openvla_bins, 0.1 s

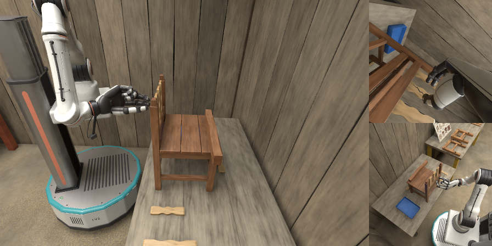R -177 -81 849, 100 2 2, -1 -53 85, 37, tips 22 37 177, 34 95 178, 9 96 178, -14 57 93, -30 56 84. Base. Camera 780, 4 -84 -53

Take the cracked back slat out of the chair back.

128 128 128 129 127 129 70 128 128 128 128 128 128 128 128 128 128 128 128 128 128 128 128 128 128
